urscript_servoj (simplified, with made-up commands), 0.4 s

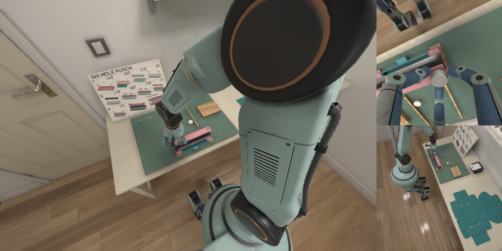R joints -17 10 128 -5 33 -15, 330 107 899, 0 0 -100, 81 59 0, 35, tips 0 -26 147, 22 13 147, -22 13 147. Torso joints 233. Base. Head -26 56. Camera 39 179 1469, 51 -25 -83, -44 -90 0
servoj([-0.2999, 0.1691, 2.2289, -0.0896, 0.5818, -0.2557])
rq_move(191)
set_thumb([0.000, -0.026, 0.147])
set_index([0.022, 0.013, 0.147])
set_middle([-0.022, 0.013, 0.147])
set_torso([0.233])
set_base([0.000, 0.000, 0.0000])
set_head([-0.4534, 0.9739])

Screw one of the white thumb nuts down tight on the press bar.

servoj([-0.3037, 0.1686, 2.2267, -0.0997, 0.5875, -1.2009])
